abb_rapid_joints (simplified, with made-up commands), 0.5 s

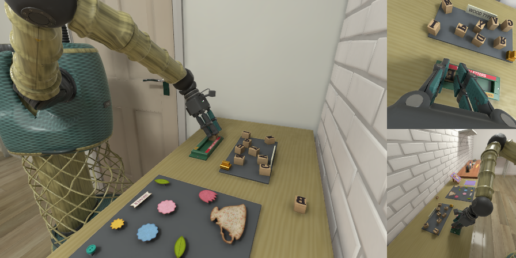R joints 128 39 48 122 -110 -67 -75, 733 -187 50, 53 -20 -83, -34 -94 0, 21. Torso joints 569. Base. Camera 739 -929 355, -10 92 -38, 99 11 -1
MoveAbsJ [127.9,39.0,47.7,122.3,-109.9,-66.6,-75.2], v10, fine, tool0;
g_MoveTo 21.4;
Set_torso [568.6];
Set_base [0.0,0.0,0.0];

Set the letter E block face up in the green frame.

MoveAbsJ [127.7,38.8,47.7,122.1,-109.9,-66.5,-75.1], v10, fine, tool0;
g_MoveTo 35.6;
